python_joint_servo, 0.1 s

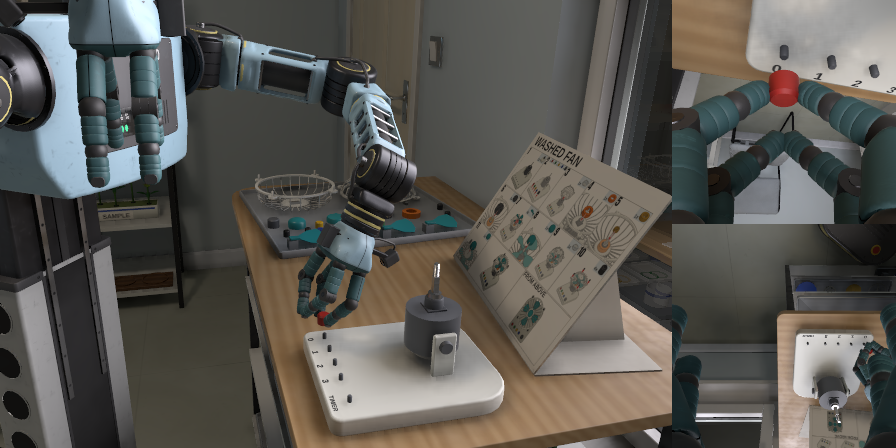R joints -12 112 43 121 -56 102 100, 343 -292 371, 0 0 -100, -57 82 0, 112, tips 19 -66 131, 19 66 131, -19 66 131, -19 -66 131. L joints 80 28 -101 92 -70 65 13, 394 2 76, -33 -37 -87, 74 -67 0, 13, tips 19 14 130, 19 -15 130, -19 -5 130, -19 6 130. Torso joints 734. Base. Camera 673 -687 483, -32 88 -34, 94 34 1
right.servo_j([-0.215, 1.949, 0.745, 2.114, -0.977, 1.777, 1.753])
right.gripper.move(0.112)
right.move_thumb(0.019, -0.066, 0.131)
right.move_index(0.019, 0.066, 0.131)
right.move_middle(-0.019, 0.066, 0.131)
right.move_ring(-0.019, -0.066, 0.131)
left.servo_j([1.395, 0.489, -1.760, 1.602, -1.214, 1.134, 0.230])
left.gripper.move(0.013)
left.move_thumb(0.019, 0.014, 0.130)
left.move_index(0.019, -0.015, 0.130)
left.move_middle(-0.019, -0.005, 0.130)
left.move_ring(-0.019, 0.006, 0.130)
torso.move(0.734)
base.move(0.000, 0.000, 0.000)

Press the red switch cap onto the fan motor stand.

left.servo_j([1.379, 0.485, -1.761, 1.580, -1.210, 1.134, 0.209])
left.gripper.move(0.000)
left.move_thumb(0.019, 0.006, 0.127)
left.move_index(0.019, -0.001, 0.124)
left.move_middle(-0.019, 0.009, 0.123)
left.move_ring(-0.019, -0.009, 0.123)
